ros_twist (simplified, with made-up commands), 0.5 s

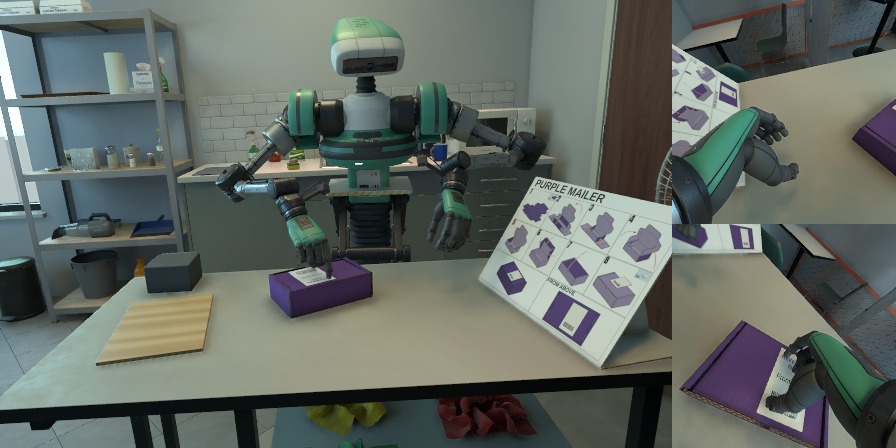R 489 -121 79, -6 12 -99, 85 53 1, 47, tips 15 4 124, 15 88 125, 7 44 74, -10 41 66, -22 39 59. L 433 165 124, 7 -42 -90, -96 -28 5, 46, tips 15 -17 124, 21 -78 126, 4 -77 125, -12 -78 121, -27 -79 109. Base. Camera 1497 9 456, -96 -8 -25, -7 100 -5

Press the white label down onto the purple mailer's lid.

right_twist: {linear: {x: 0.035, y: -0.057, z: 0.030}, angular: {x: 0.00, y: 0.00, z: 0.00}}
right_gripper: {position: 0.048}
right_thumb: {thumb_x: 0.000, thumb_y: 0.000, thumb_z: 0.000}
right_index: {index_x: 0.000, index_y: 0.000, index_z: 0.000}
right_middle: {middle_x: 0.000, middle_y: 0.000, middle_z: 0.000}
right_ring: {ring_x: 0.000, ring_y: 0.000, ring_z: 0.000}
right_little: {little_x: 0.000, little_y: 0.000, little_z: 0.000}
left_twist: {linear: {x: 0.000, y: 0.000, z: 0.000}, angular: {x: 0.00, y: 0.00, z: 0.00}}
left_gripper: {position: 0.046}
left_thumb: {thumb_x: 0.000, thumb_y: 0.000, thumb_z: 0.000}
left_index: {index_x: 0.000, index_y: 0.000, index_z: 0.000}
left_middle: {middle_x: 0.000, middle_y: 0.000, middle_z: 0.000}
left_ring: {ring_x: 0.000, ring_y: 0.000, ring_z: 0.000}
left_little: {little_x: 0.000, little_y: 0.000, little_z: 0.000}
cmd_vel: {linear: {x: 0.000, y: 0.000}, angular: {z: 0.000}}
